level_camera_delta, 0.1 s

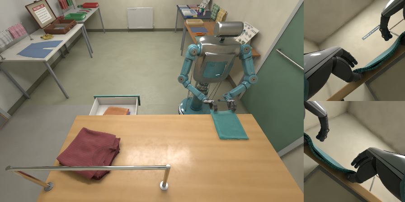R 567 976 814, 16 34 -93, 6 -94 -34, 33, tips 15 23 125, 21 70 126, 4 71 125. L 725 976 815, -16 34 -93, 6 94 34, 33, tips 15 -23 125, 21 -70 126, 4 -70 125. Base. Camera 1793, 0 72 70, 100 1 0

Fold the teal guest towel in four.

R500501495500500500491t499504500i500496500m500495500 L500500495500500500491t500495500i500505500m500505500 B500500500
